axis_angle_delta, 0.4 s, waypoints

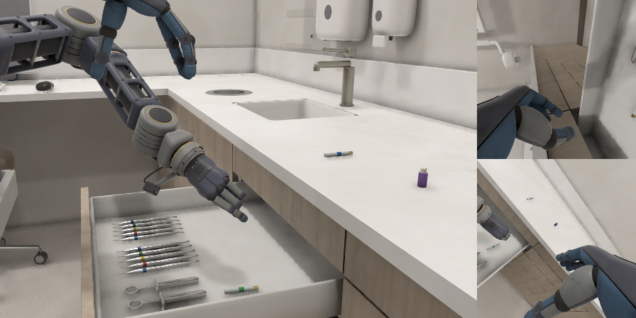R 497 -109 1007, 0 0 -100, 100 0 0, 81, tips 13 -10 103, 18 89 104, 3 90 105, -11 90 102. L 666 51 743, 68 -10 -72, 0 99 -14, 11, tips 13 -23 104, 13 -57 105, 5 -37 62, -9 -34 55. Camera 433 -660 1053, 30 91 -27, 95 -31 0

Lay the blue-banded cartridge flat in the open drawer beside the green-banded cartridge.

right position: 0.0 0.0 0.0; rotation: 0.16 -0.98 0.13 0.1
left position: 2.3 0.9 9.4; rotation: -0.26 -0.78 0.56 0.3; gripper: 1.1; thumb: 0.0 0.0 0.0; index: 0.0 0.0 0.0; middle: 0.0 0.0 0.0; ring: 0.0 0.0 -0.1
